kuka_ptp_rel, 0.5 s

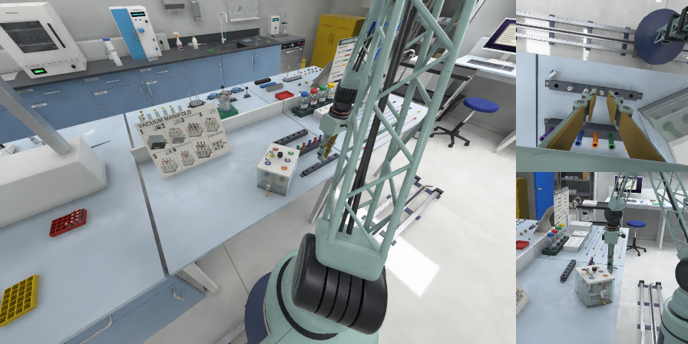R joints 51 35 119 0 27 -52, 444 -509 94, -1 1 -100, -2 100 1, 28. Torso joints 159. Base. Head -33 48. Camera 46 167 727, 57 -36 -74, -54 -84 0

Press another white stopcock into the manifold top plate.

PTP_REL {A1 0.01, A2 1.25, A3 0.26, A4 0.00, A5 -1.52, A6 -0.01}
